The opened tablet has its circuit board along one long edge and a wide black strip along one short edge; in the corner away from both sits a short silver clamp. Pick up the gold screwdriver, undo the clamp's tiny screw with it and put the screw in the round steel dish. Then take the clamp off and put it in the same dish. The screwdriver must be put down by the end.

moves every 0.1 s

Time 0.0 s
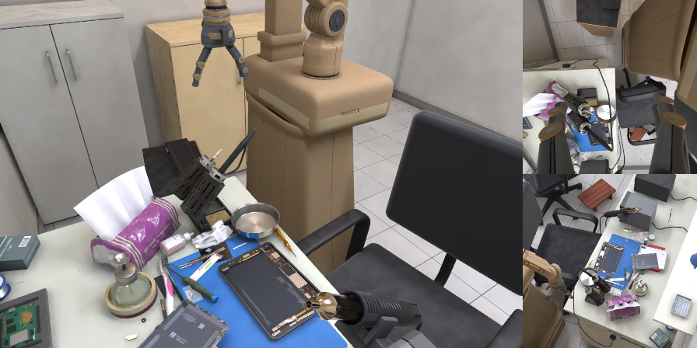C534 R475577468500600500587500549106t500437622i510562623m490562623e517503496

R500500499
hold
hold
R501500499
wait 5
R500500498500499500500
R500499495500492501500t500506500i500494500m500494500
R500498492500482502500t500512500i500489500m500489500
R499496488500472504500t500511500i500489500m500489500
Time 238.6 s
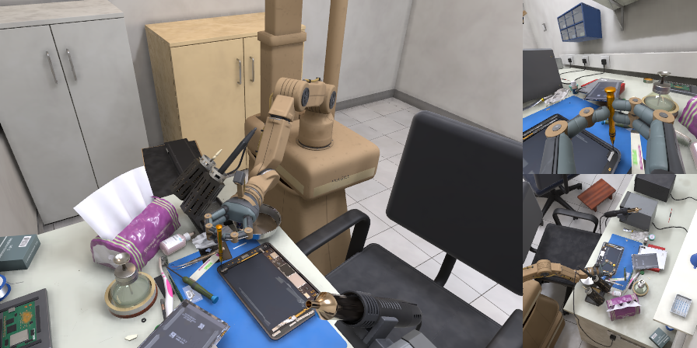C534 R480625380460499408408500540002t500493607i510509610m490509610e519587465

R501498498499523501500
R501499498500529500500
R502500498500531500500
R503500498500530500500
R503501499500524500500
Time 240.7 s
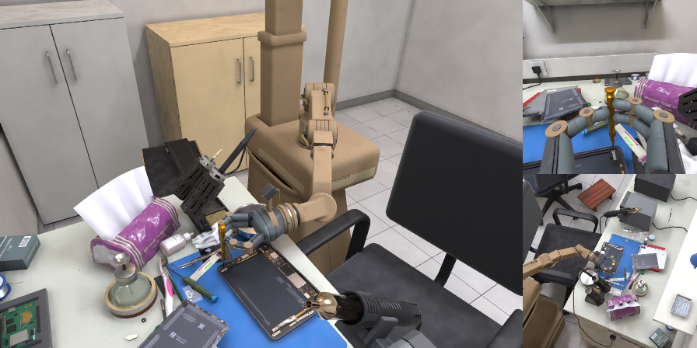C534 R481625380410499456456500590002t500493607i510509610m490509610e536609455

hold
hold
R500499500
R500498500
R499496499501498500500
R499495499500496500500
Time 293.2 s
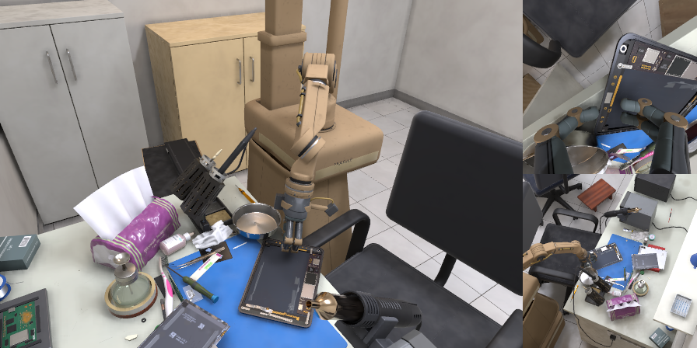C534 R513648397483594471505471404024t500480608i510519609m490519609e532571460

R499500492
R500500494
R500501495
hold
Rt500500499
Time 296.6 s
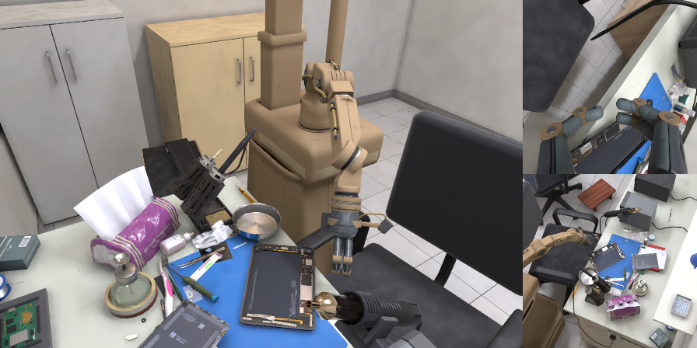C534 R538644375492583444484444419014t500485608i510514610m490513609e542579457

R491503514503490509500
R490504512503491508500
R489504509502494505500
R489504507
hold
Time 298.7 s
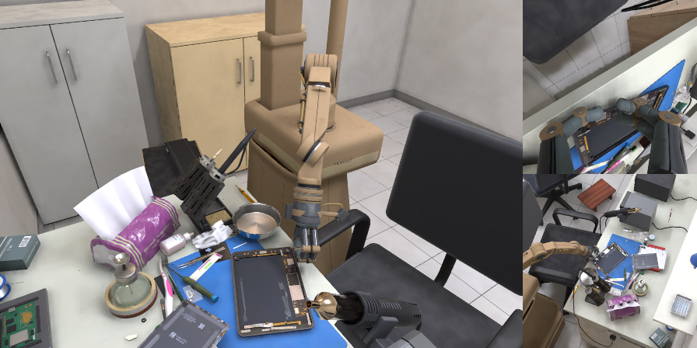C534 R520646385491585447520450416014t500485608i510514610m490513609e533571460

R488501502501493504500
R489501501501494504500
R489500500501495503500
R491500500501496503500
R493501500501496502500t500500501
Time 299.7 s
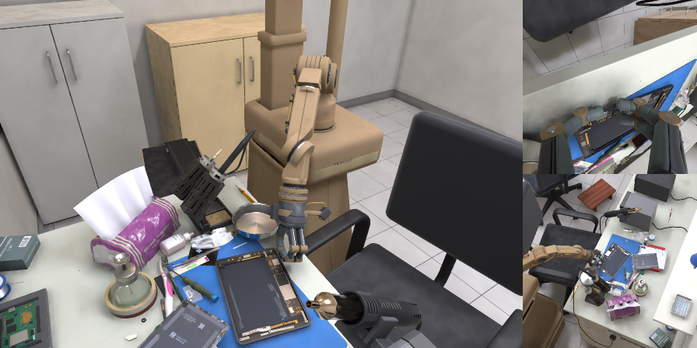C534 R513646386491585448537455419014t500485609i510514610m490513609e529572461

R506493499501502499500
R511485500501503499500t500497500i500502500m500503501
R514481505501504499500t500492500i500508500m500509501
R517479511502506498500t500487500i500513499m500514500
R518476517503508497500t500484502i500517502m500517503
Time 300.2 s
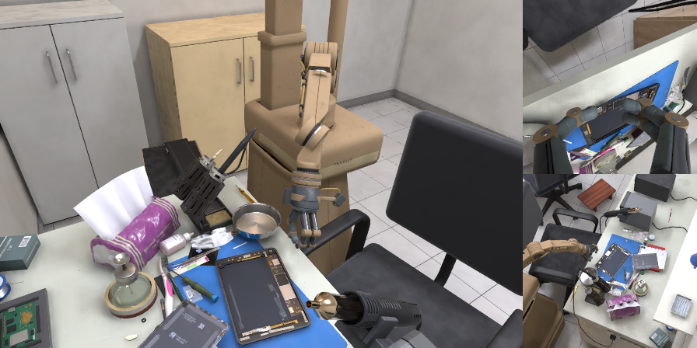C534 R520637390489587451528456415032t500476609i510522609m490523609e533565463

R519474521504510497500t500484507i500517507m500515506
R520474523504510497500t500488506m500511506
R520474523504510497500
R519474522504510497500t500498501i500502501m500503502
R518476521504510497500
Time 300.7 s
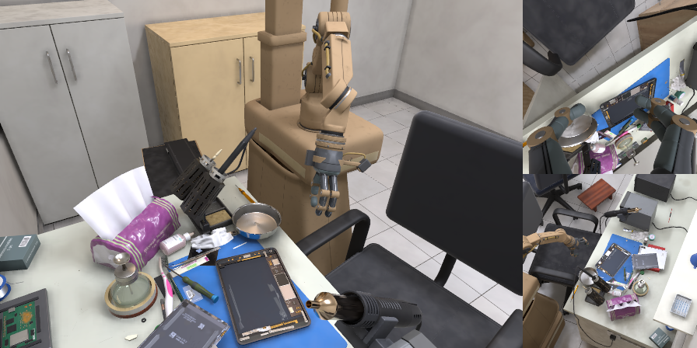C534 R530622402485590459509460409060t500462615i510537616m490536616e540551473

R515481517503508497500
R511487512502505498500
R505494506502503499500
hold
hold
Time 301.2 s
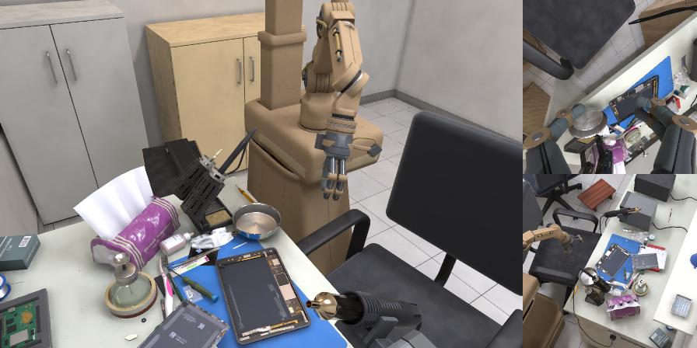C534 R534617407484591463502462407060t500463615i510537616m490537616e543547478

hold
hold
hold
hold
hold
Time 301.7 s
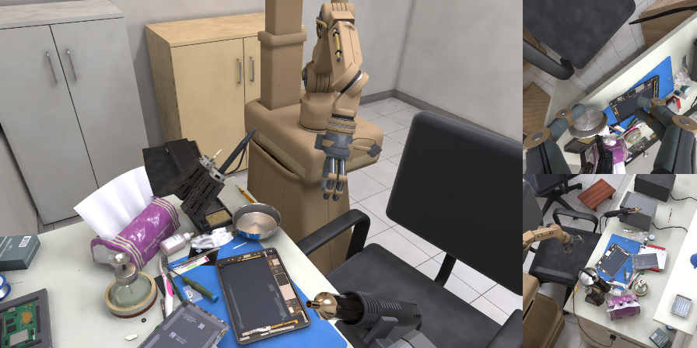C534 R534617407484591463502463407060t500463615i510537616m490537616e542547478

hold
hold
hold
hold
hold
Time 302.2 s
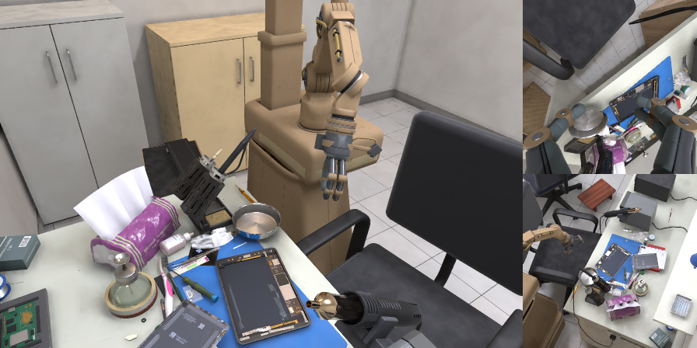C534 R534617407484591463502463407060t500463615i510537616m490537616e542547478

done
